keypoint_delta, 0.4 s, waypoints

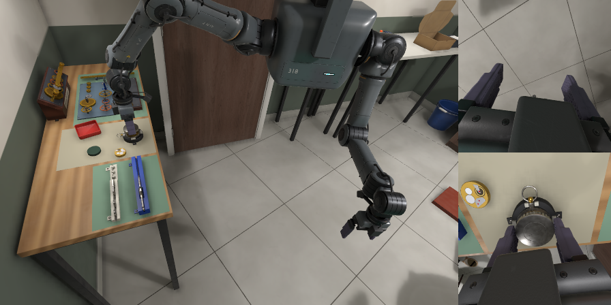R -347 661 770, 0 100 0, -41 0 91, 58. L 544 797 409, 0 100 0, -100 0 1, 94. Camera 1566, 6 71 70, 100 -9 0

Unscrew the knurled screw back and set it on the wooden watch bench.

R447493531471500504532499498 L500500500
